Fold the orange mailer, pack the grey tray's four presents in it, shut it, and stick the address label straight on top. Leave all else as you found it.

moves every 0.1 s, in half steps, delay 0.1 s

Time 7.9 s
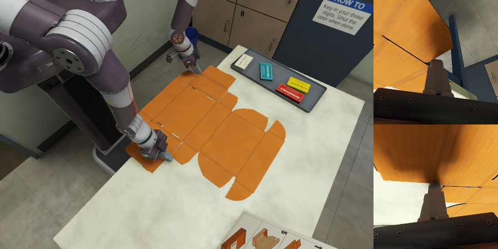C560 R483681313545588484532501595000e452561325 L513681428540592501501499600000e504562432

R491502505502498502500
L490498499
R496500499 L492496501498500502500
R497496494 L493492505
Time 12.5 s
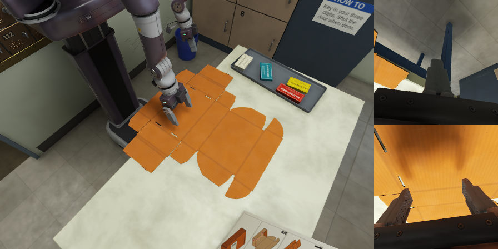C560 R496671356529594481554500584094e464548372 L506676456529594483521511597000e517559464

L426494415485524510500
L426494415485524510500
L426494415485522510500
L426494415487522510500
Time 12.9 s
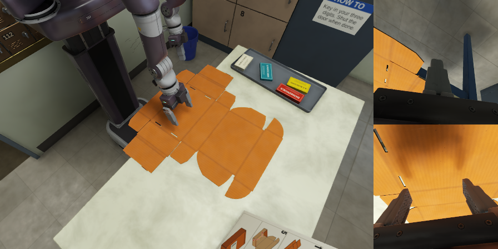C560 R495671356529594481554500584094e464548372 L491675438518594470536522591000e511562442

L424494415487522510500
L424492415485522510500
R498498500 L424492417485522510500
L424492417485524510500
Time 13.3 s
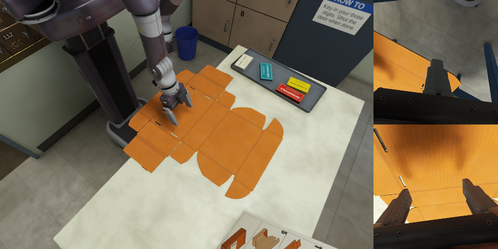C560 R495671356529594481554500584094e464548372 L476674420506591460547533582000e494562417

L429494423485522510500
L455496450491514507500
L483496480
hold
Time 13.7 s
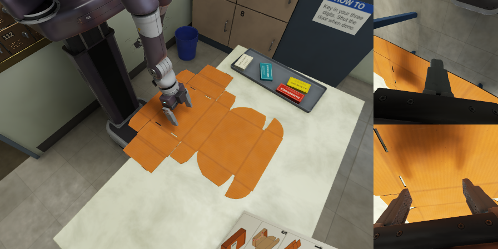C560 R495671356529594481554500584094e465548372 L464673407496589454555541573000e481561407

hold
hold
hold
L498500500
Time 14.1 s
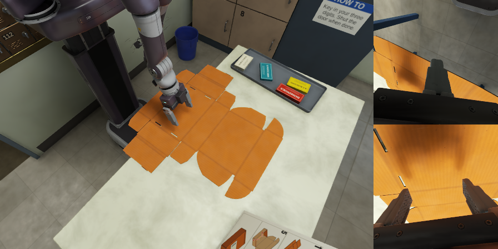C560 R495671356529594481554500584094e464548372 L464673407495588453555541573000e482561407

hold
hold
hold
R502530498
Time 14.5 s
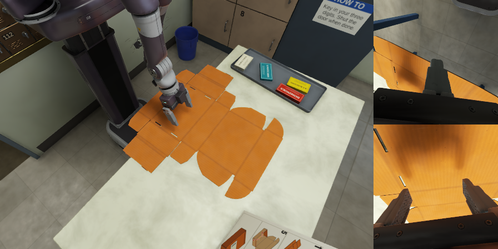C560 R495671356529594481554500584094e464548372 L464673407495588453555542573000e482561408

R506556497500498500500 L500506500
R504550497 L505540493496500499500
R502526500 L512576486493498495500
R498514500 L520588483490494489500
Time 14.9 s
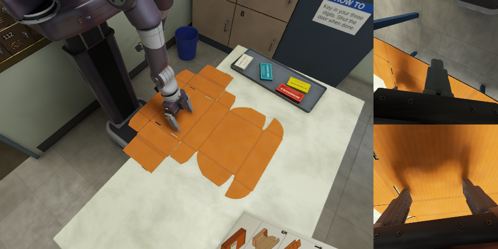C560 R496680355529594482553500585094e465558371 L466681406497587451555543572000e482570409

R498510502 L524576483490492485500
R498510502 L517526488492494489500
R498514502 L509474493
R498516500 L507450495500498498500
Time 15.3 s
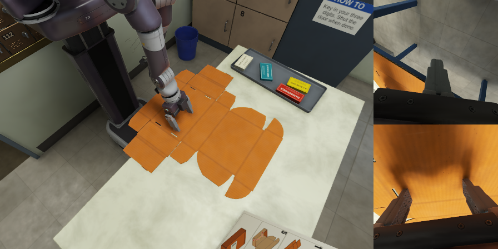C560 R496681355530594481553500585093e465559371 L469688403505584446555543572000e480577410

L509448495
L515450490498498498500
L518452485497498496500
L522452481496498497500
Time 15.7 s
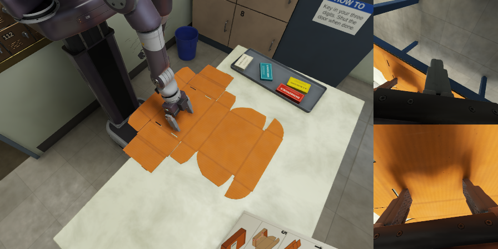C560 R497681355530594481554500584093e465559371 L471678402506584446555542572000e481567408

L523456479496498497500
L523462479496498497500
L525466476
L525474472497498496500
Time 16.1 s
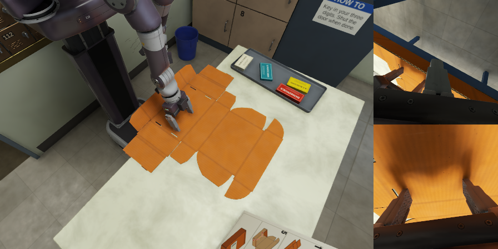C560 R497681355530594481554500584093e465559371 L476670398509583445555542572000e484559408

L524482469
L526488466496500497500
L530490466
L534496469
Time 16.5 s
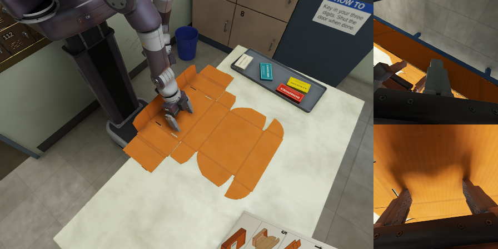C560 R497681355530594481554500584093e465559371 L480668392510582444555542572000e486555408

L536500469
L536508471
L538514471
L535520475
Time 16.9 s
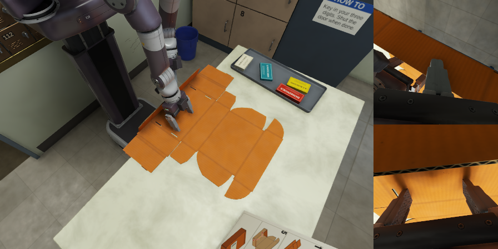C560 R497681355530594481554500584093e465559371 L488669387510582443555543572000e489555409

L526522482
L508506511504498497500
L489490540507498495500
L479482555507500493500
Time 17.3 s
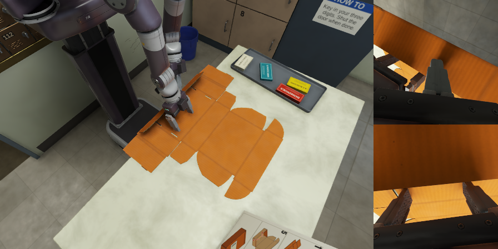C560 R497681355529594481554500584093e465559371 L489670388512583445555540573000e491555410

Re502516498 L478484561507500493500e501494504
L484492577511500492500
L490502592513500492500
L502508605513500492500
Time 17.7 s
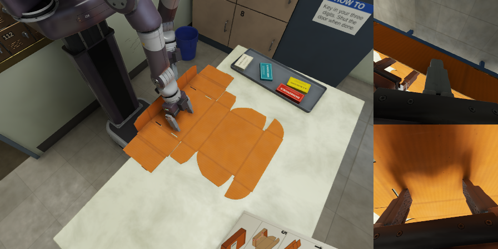C560 R497681355530594481554500584093e465559371 L486668405516586451558532575000e493556414

L516508605511500492500
L536508600
L548508588502498498500
L536504556
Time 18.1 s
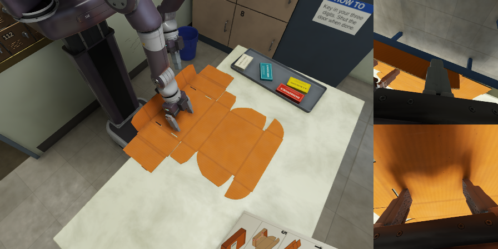C560 R497681355529594481554500584093e465559371 L493670426519587455559527577000e511559440

hold
L502498500502500500500
hold
L500500498
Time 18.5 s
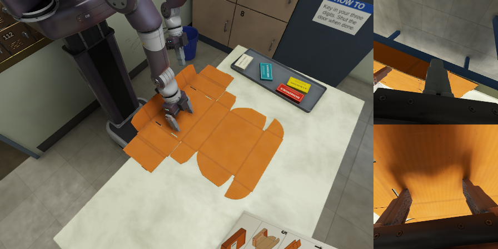C560 R497681355529594481554500584093e465559371 L495670428520587455559526577000e513559445

L504502497
L524514487504500497500
L543524478506502497500
L547512475
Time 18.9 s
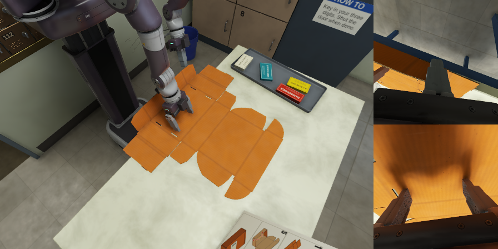C560 R497681355529594481554500584093e465559371 L499673426520588457559524577000e512560442

L545490478
L539480475
L534480467
L531480460
